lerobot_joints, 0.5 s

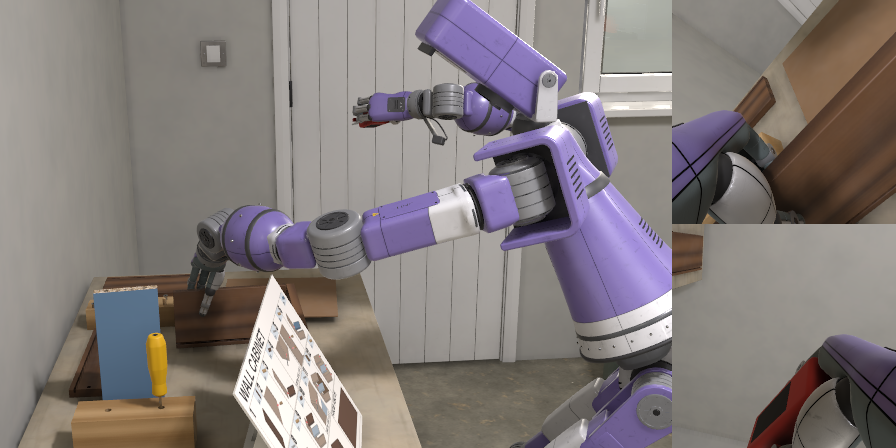R joints 99 76 -53 136 25 -73 1, 540 -328 391, 65 -68 -34, 76 63 16, 36, tips 13 21 124, 18 70 125, 3 72 125, -14 65 122. L joints 100 30 -73 54 86 -48 -47, 709 178 84, 23 15 -96, -53 85 0, 15, tips 15 -29 125, 20 -58 126, 4 -60 125, -14 -59 122. Torso joints 392. Base. Camera -229 1669 791, 38 -88 -29, -92 -39 -1
{"right_j1.pos": 98.6, "right_j2.pos": 76.1, "right_j3.pos": -53.2, "right_j4.pos": 135.9, "right_j5.pos": 24.6, "right_j6.pos": -72.7, "right_j7.pos": 0.5, "right_grip.pos": 37, "right_thumb_x.pos": 13.4, "right_thumb_y.pos": 20.8, "right_thumb_z.pos": 123.8, "right_index_x.pos": 18.4, "right_index_y.pos": 70.4, "right_index_z.pos": 124.9, "right_middle_x.pos": 3.4, "right_middle_y.pos": 72.3, "right_middle_z.pos": 125.3, "right_ring_x.pos": -13.7, "right_ring_y.pos": 64.7, "right_ring_z.pos": 121.5, "left_j1.pos": 99.9, "left_j2.pos": 30.3, "left_j3.pos": -73.4, "left_j4.pos": 53.8, "left_j5.pos": 86.4, "left_j6.pos": -47.6, "left_j7.pos": -47.1, "left_grip.pos": 15, "left_thumb_x.pos": 15.0, "left_thumb_y.pos": -29.4, "left_thumb_z.pos": 124.5, "left_index_x.pos": 20.1, "left_index_y.pos": -58.5, "left_index_z.pos": 125.5, "left_middle_x.pos": 4.3, "left_middle_y.pos": -59.6, "left_middle_z.pos": 125.5, "left_ring_x.pos": -13.5, "left_ring_y.pos": -59.4, "left_ring_z.pos": 122.0, "t1.pos": 392.1, "forward.pos": 0.0, "left.pos": 0.0, "turn_left.pos": 0.0}

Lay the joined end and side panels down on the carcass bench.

{"right_j1.pos": 98.7, "right_j2.pos": 76.1, "right_j3.pos": -53.1, "right_j4.pos": 135.9, "right_j5.pos": 24.7, "right_j6.pos": -72.8, "right_j7.pos": 0.5, "right_grip.pos": 21, "right_thumb_x.pos": 15.8, "right_thumb_y.pos": 69.8, "right_thumb_z.pos": 100.9, "right_index_x.pos": 20.1, "right_index_y.pos": 37.8, "right_index_z.pos": 111.7, "right_middle_x.pos": 4.1, "right_middle_y.pos": 53.2, "right_middle_z.pos": 117.7, "right_ring_x.pos": -11.7, "right_ring_y.pos": 63.2, "right_ring_z.pos": 121.3, "left_j1.pos": 99.9, "left_j2.pos": 30.5, "left_j3.pos": -73.5, "left_j4.pos": 54.1, "left_j5.pos": 86.2, "left_j6.pos": -47.4, "left_j7.pos": -46.7, "left_grip.pos": 37, "left_thumb_x.pos": 15.0, "left_thumb_y.pos": -21.1, "left_thumb_z.pos": 124.5, "left_index_x.pos": 20.2, "left_index_y.pos": -71.6, "left_index_z.pos": 125.5, "left_middle_x.pos": 4.3, "left_middle_y.pos": -72.4, "left_middle_z.pos": 125.5, "left_ring_x.pos": -12.3, "left_ring_y.pos": -73.5, "left_ring_z.pos": 122.0, "t1.pos": 392.2, "forward.pos": -0.1, "left.pos": 0.0, "turn_left.pos": 0.0}
